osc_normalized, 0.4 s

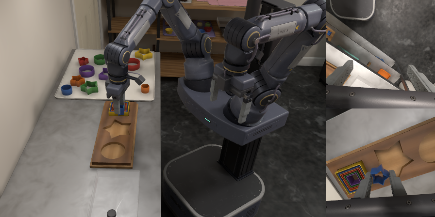R 530 -56 101, 0 -1 -100, 75 66 -1, 34. L 372 328 291, 0 0 -100, 0 100 0, 110. Base. Camera 953 841 833, -46 -66 -60, -84 54 4

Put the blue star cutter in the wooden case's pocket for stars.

[0.137, 0.149, -0.106, 0.006, 0.005, -0.033, 0.49, -0.001, 0.003, -0.001, 0.000, 0.000, 0.000, -1.00, 0.000, 0.000, 0.000]
